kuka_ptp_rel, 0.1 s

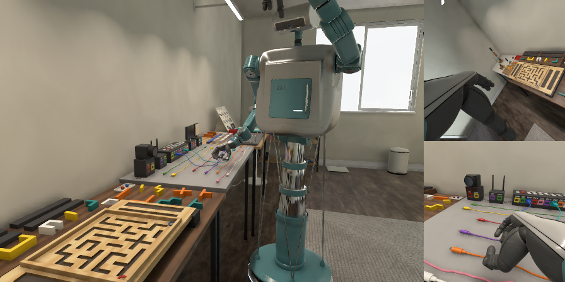R joints -54 8 5 109 -64 -28 150, 160 -373 49, 61 13 -78, 22 -98 0, 13, tips 17 27 107, 17 67 108, 6 43 74. L joints 107 2 -36 55 37 -113 30, 559 99 687, 0 0 -100, -100 0 0, 96, tips 15 12 123, 21 -106 124, 4 -106 125. Torso joints 469. Base. Camera 1432 473 436, -80 -57 -18, -58 82 0

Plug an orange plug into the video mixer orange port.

R: PTP_REL {A1 0.51, A2 0.29, A3 -0.22, A4 -0.69, A5 -0.94, A6 1.26, A7 0.23}
R: GRIP(13.0)
